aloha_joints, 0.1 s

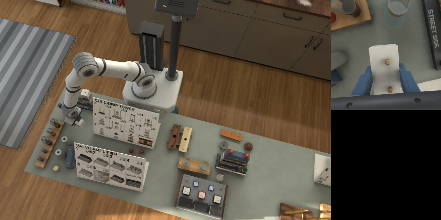R joints 50 39 118 -19 19 -111, 351 -381 873, -3 -13 -99, -98 20 0, 43. Torso joints 562. Base. Camera 824 285 2474, -39 -7 -92, -24 97 3
[0.870, 0.677, 2.062, -0.329, 0.335, -1.933, 0.39, 0.562, 0.000, 0.000, 0.000]

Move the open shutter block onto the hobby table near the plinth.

[0.851, 0.792, 2.030, -0.437, 0.269, -1.746, 0.31, 0.562, 0.000, 0.000, 0.000]
